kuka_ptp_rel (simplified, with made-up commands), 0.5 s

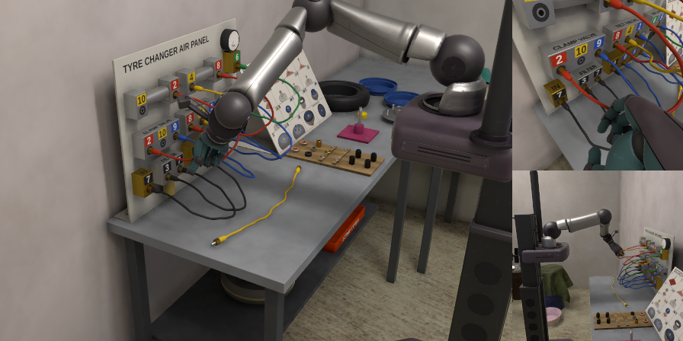R joints -5 77 62 87 70 -81 -12, 568 318 999, 35 32 -88, 47 -87 -13, 10, tips 18 29 107, 18 65 108, 6 43 74, -10 40 66, -22 40 59. Torso joints 848. Base. Camera -173 1310 1616, 44 -78 -45, -87 -50 1

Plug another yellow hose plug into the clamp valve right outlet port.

PTP_REL {A1 -4.47, A2 3.98, A3 -6.69, A4 7.00, A5 -15.23, A6 7.32, A7 0.52}
SET_torso({t1 -1.3})
